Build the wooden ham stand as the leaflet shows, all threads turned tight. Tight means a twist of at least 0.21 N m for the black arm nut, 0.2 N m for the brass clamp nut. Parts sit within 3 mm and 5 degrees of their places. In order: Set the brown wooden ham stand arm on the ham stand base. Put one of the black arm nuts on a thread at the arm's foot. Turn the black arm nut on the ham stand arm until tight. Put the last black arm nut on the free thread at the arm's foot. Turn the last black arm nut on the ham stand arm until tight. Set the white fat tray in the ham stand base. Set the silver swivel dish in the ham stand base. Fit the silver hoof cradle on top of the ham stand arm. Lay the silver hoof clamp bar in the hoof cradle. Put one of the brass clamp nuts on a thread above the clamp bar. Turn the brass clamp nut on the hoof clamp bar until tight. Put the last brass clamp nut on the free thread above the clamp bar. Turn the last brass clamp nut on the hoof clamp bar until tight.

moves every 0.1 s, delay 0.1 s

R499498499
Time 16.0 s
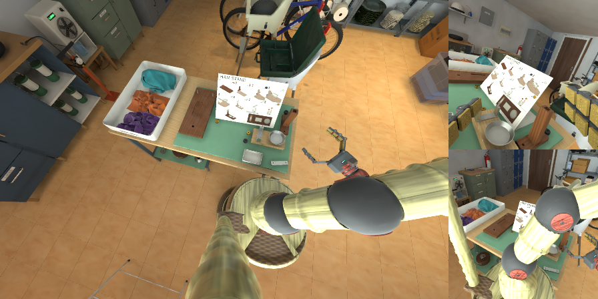C569 R609661331443507582576465555132e620556267

B501503500
B502512500
B504523500
B506534501
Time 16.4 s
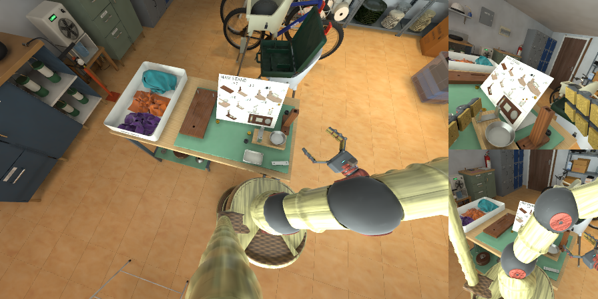C569 R608662331443507582576466556132e619556267

R495498500 B508544501
B510553501
B511559501
B511562501
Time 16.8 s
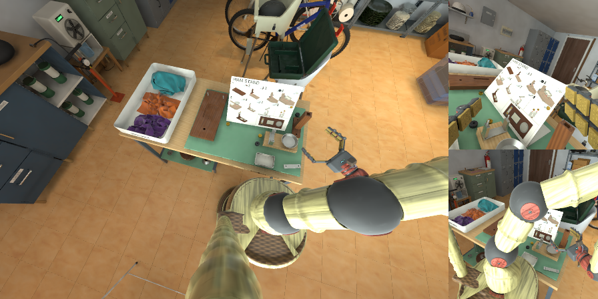C569 R608661331443507582576465556132e622556266

B511564501
B511564501
B511561501
B510556501
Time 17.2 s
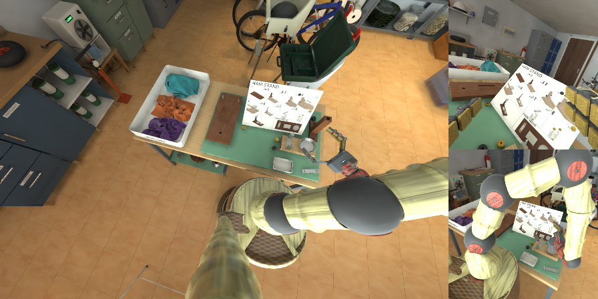C569 R609661331443507582576465556132e624556266

B509550501
B508541501
B506530501
B503519501
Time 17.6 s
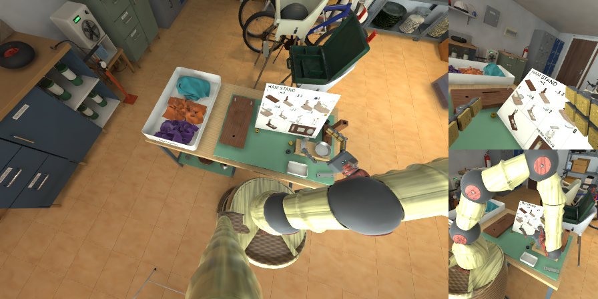C569 R610661330443507582576465555132e624556266

hold
hold
hold
hold
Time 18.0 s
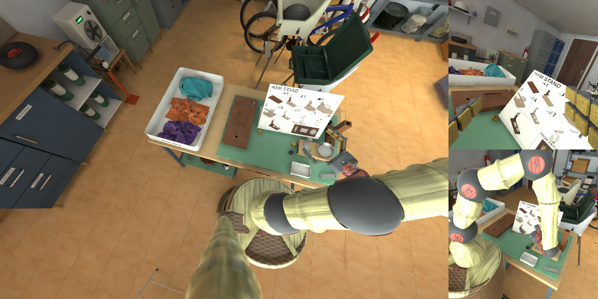C569 R610661330443507582576465555132e620556267

hold
hold
hold
hold
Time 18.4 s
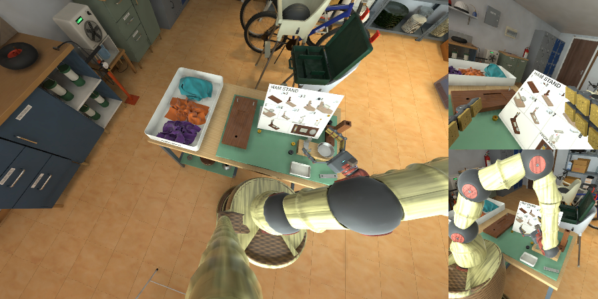C569 R609661331443507582576465555132e620556267

hold
R507495505495500494460
R515492512490500487460
R522489518485501481460
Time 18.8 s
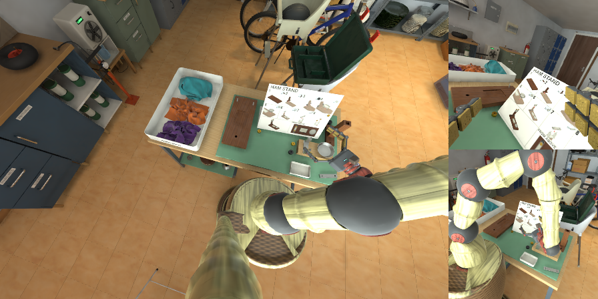C569 R611661333444515581574464557132e618554267

R528488521481501478500
R532487523480501475500
R534489523480501474460
R535490523479501475460
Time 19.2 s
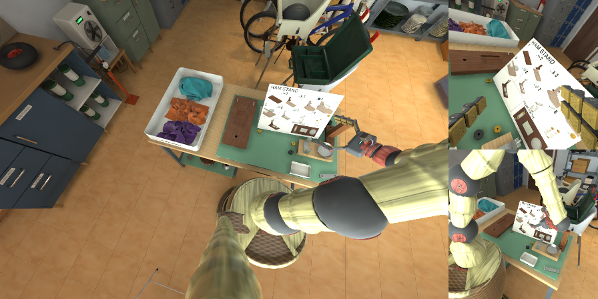C569 R625657342455553572561459568117e600538268

R535491523479500475460
R535494523479500475460
R535496523478500475467
R535498523478499475500
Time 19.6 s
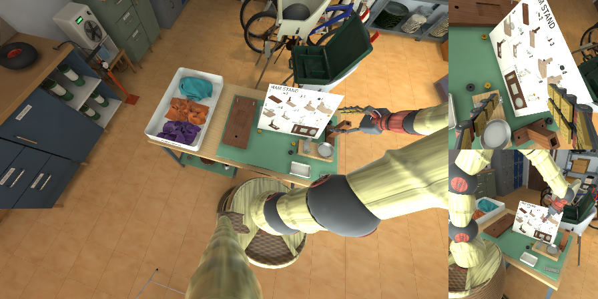C569 R641654352481585549546464581081e587530273

R535500523478498475500
R535503523477498476500
R535504523477499477500
R534505522477499477500
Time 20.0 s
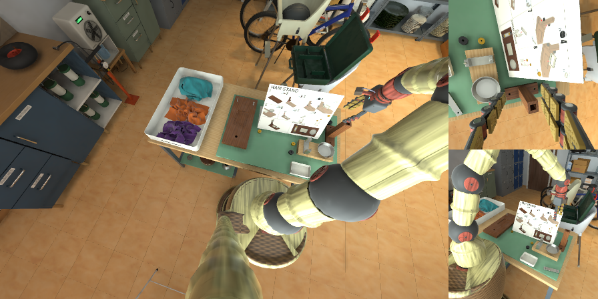C569 R657654363512598518533479592062e585532284

R531506519478498478500
R525505514483498482500
R517504509488499487500
R508502501493500493500
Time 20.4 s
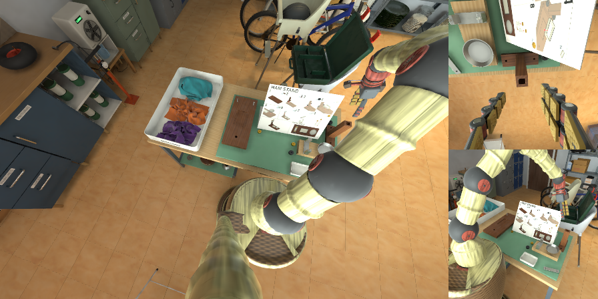C569 R670657371539592492527497596062e588541300

R502501497
hold
hold
hold
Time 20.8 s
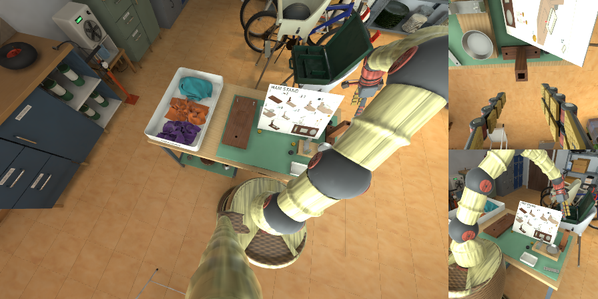C569 R671657371542590488527500596062e588543305

hold
R498498499
R497498498
hold
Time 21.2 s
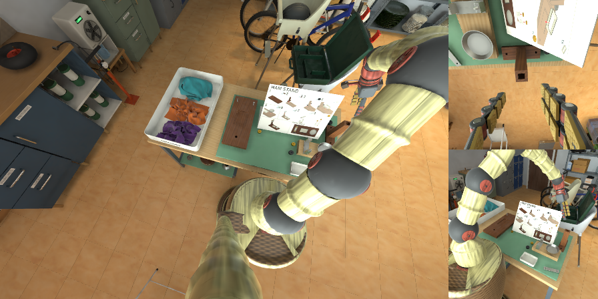C569 R671657371542590488527500596062e588543305

hold
hold
hold
R499503499e502508504
R499510498e502515504
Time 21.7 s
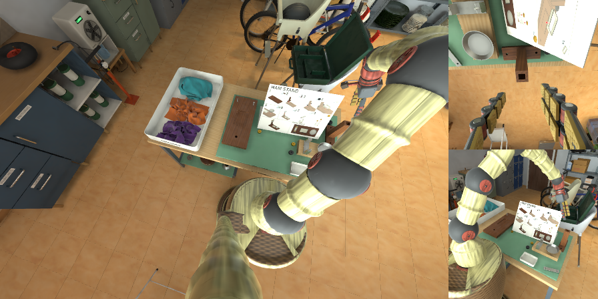C569 R671657371542590488527500596062e588543305

R499519498e502522504
R499524499e503525505
R498521499e502524505
R498517499e501522503
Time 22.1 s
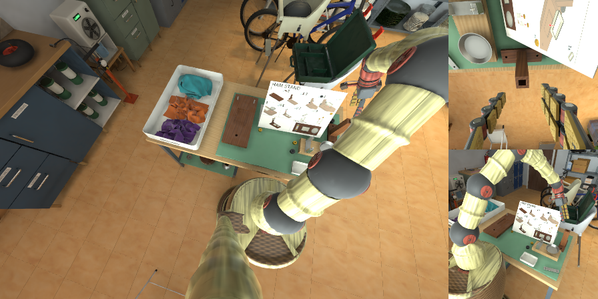C569 R671659371542590488527500596062e589544305

R499515499e501522503
R499517499e502523504
R499513499e501521502
R499506499e500515502
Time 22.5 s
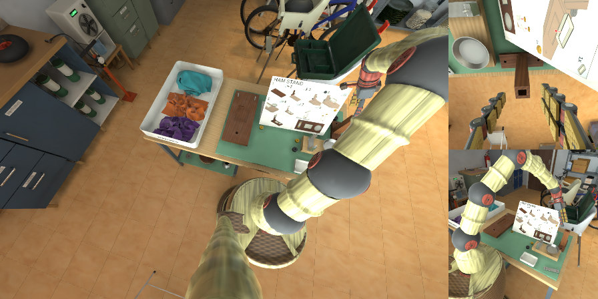C569 R671659371542590488527500596062e589544305

hold
hold
hold
hold
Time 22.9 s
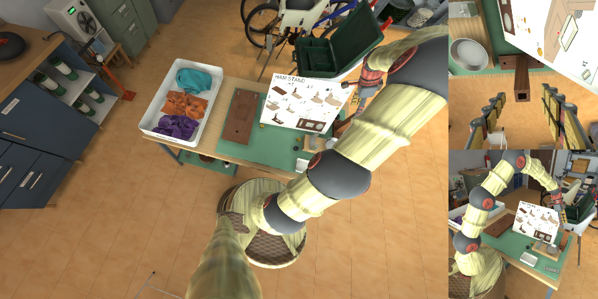C569 R671657371542590488527500596062e588543305

R505509496500499500483
R512520493
R514525493500499500500
R513524495
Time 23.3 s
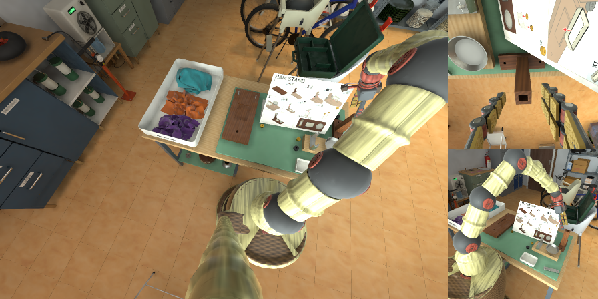C569 R674662370542590488527500596062e591545306

R511523495
R510523495
R510522496
R510521496
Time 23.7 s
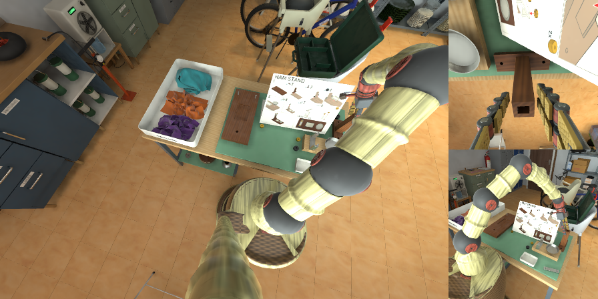C569 R679673368542590488526501597045e596551308

R508517497
R505511497
R501505498
hold
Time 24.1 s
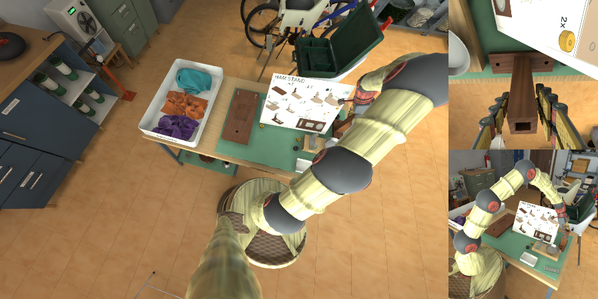C569 R683682367542590488526501597045e600556310

R499498499
R499498499500500499460
R499498499500500499460
R499498499500500500460
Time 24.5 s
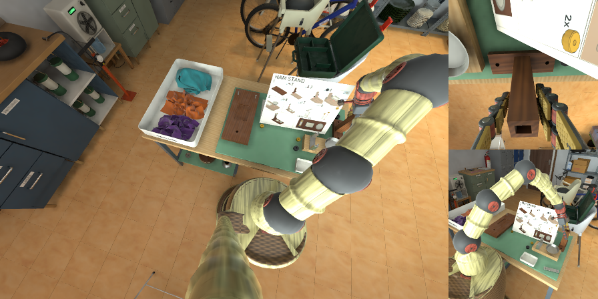C569 R683682367543590488526500597045e600556311

hold
hold
hold
hold
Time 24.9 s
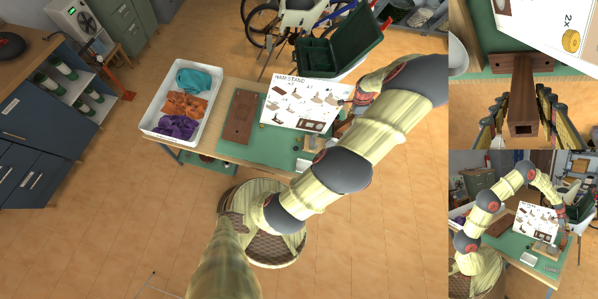C569 R683682367542590488526500597045e600556311

hold
R499498499501500500460
R499498499501500500464
hold
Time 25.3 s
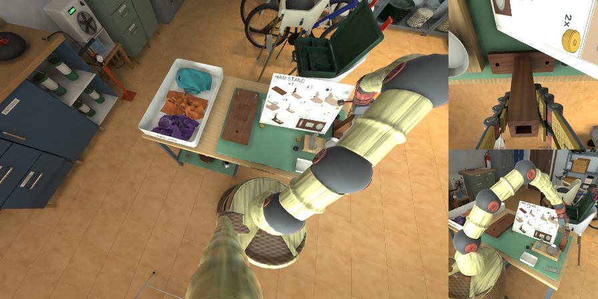C569 R683682367542590489526500597036e600556310

hold
hold
hold
hold
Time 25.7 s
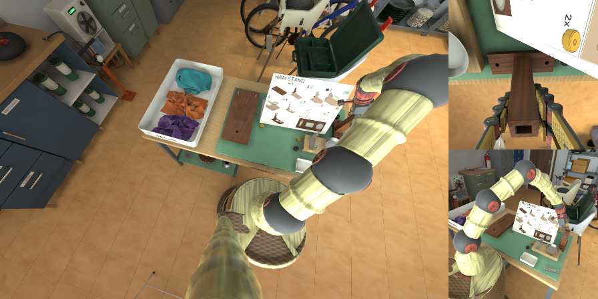C569 R683682367542590489526500597035e600556310

hold
R499496499
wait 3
R499484499
R498469499
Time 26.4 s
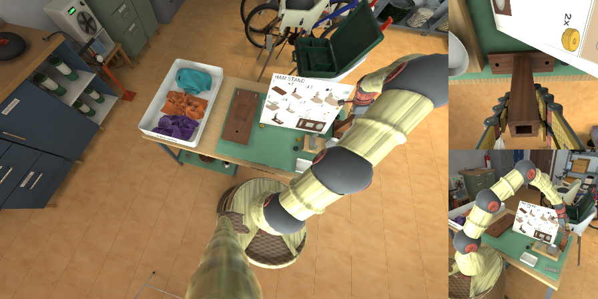C569 R683682367542590489526500597035e600555310

R497456498500499500500
R496451495
R496447494500498500500
R496444493500498501500
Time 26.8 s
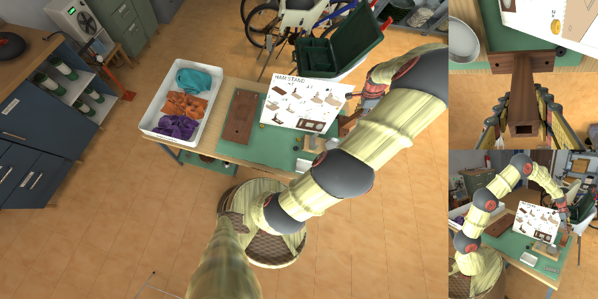C569 R683666366543590489525500597035e595548305

R496443493500498501500
R497442493500498500500
R495443493499498500500
R491444495499497501500
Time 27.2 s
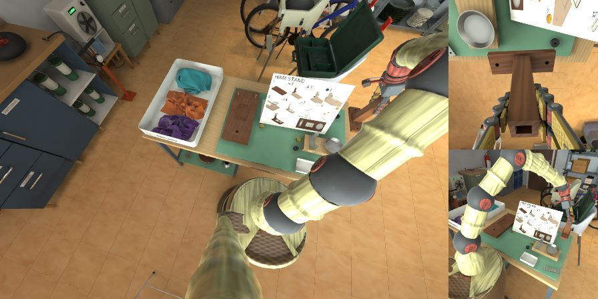C569 R681642364542590491521500598035e589538296

R482447499500494501500
R472453503500492500500
R460464507500489500500
R453476512500486500500
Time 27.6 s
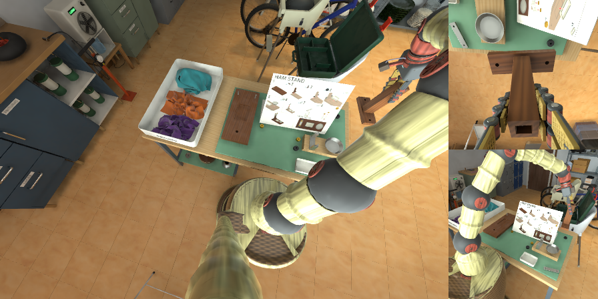C569 R674621363542591494513501599035e580531289

R449487514500485500500
R447494516500485500500
R447498517500485501500
R447499517500485501500
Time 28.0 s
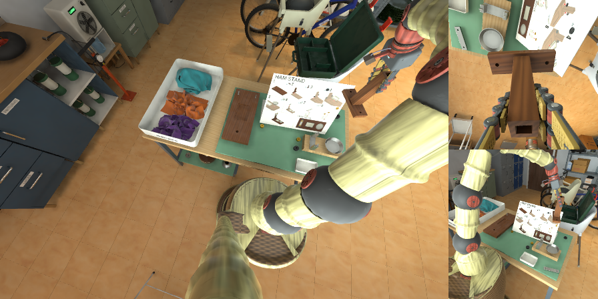C569 R654614370543590503491501600035e569525282

R447499516501485501500
R446498517501485500500
R446498517500485500500
R446499517500485501500
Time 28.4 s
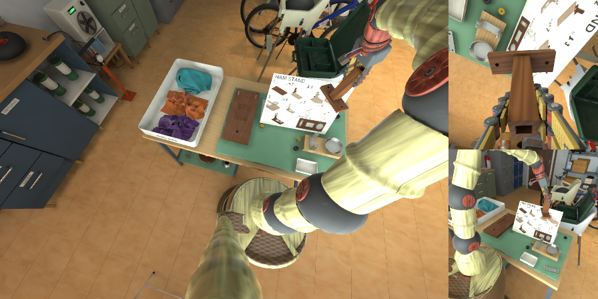C569 R631614378541590513469500595035e561522276

R446499517500485501500
R447498517501484501500
R447498517501484501500
R447499516501485501500
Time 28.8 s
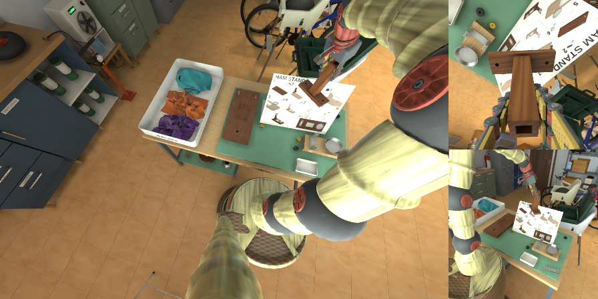C569 R608614385538590522448501586035e555521273

R447498517500485501500
R447499518500484500500
R447499518501484500500
R447499517501485501500
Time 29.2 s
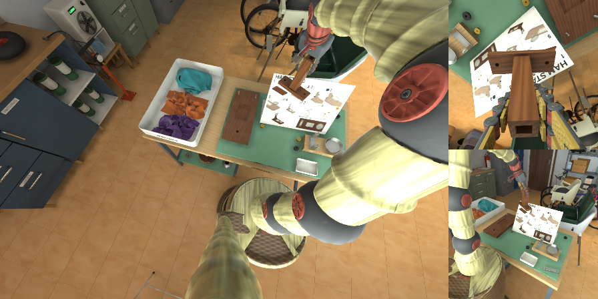C569 R585614393532590530430501572035e551521273

R447498516500485501500
R448499517500484501500
R448500517501484501500
R449501518501485501500
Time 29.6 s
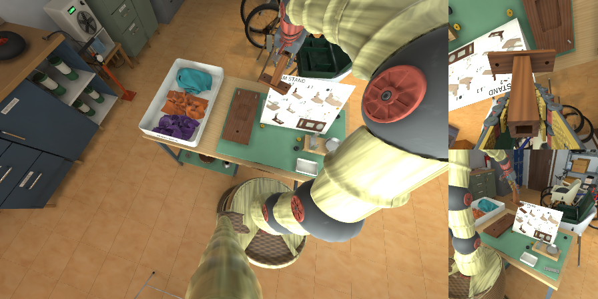C569 R562614401524590537416501554035e548521275

R452506520501486501500
R456515524500486501500
R467526528500488500500
R479536530501491500500
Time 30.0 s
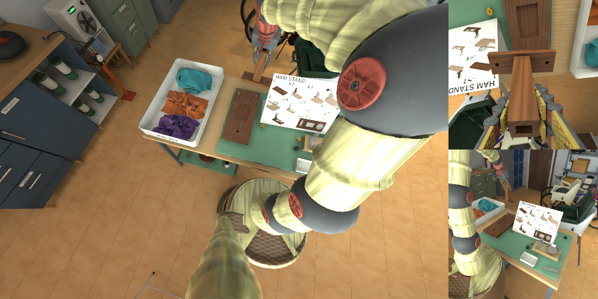C569 R541618410515590541406500535035e544524282

R492542530501495501500
R502545527501498501500
R507546526
R509546526
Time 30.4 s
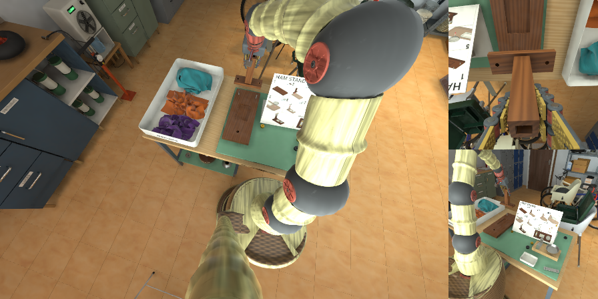C569 R536636423512590542404500526035e542531297

R510546525
R510545525
R508538521
R507529515
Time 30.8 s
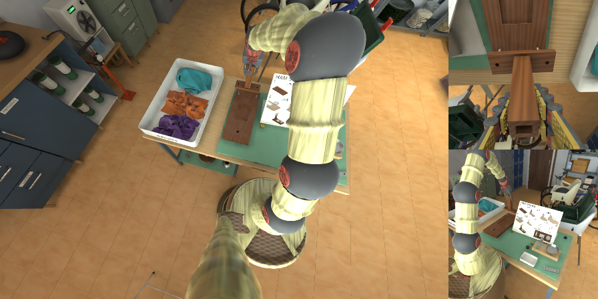C569 R539656434511590542403500526035e541541313

R505514507
hold
hold
hold
